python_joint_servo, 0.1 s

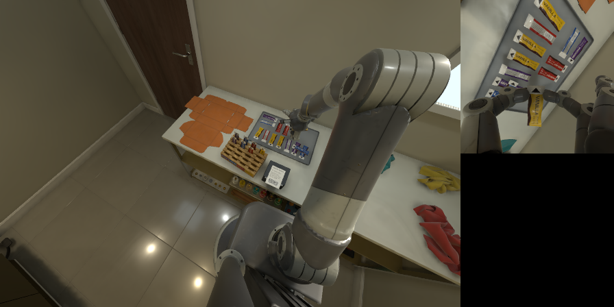R joints -11 33 -4 108 7 22 -34, 670 95 950, 34 8 -94, 84 43 34, 23, tips 0 -26 158, 30 113 166, 0 20 160, -30 113 166. Torso joints 806. Base. Camera 1 184 1658, 45 21 -87, 41 -91 0
arm.servo_j([-0.198, 0.584, -0.070, 1.887, 0.114, 0.378, -0.592])
arm.gripper.move(0.023)
arm.move_thumb(0.000, -0.026, 0.158)
arm.move_index(0.030, 0.113, 0.166)
arm.move_middle(0.000, 0.020, 0.160)
arm.move_ring(-0.030, 0.113, 0.166)
torso.move(0.806)
base.move(0.000, 0.000, 0.000)

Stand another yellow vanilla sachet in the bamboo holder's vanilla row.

arm.servo_j([-0.331, 0.497, -0.171, 2.027, 0.257, 0.222, -0.309])
arm.gripper.move(0.019)
arm.move_middle(0.000, 0.018, 0.159)
arm.move_ring(-0.030, 0.112, 0.167)
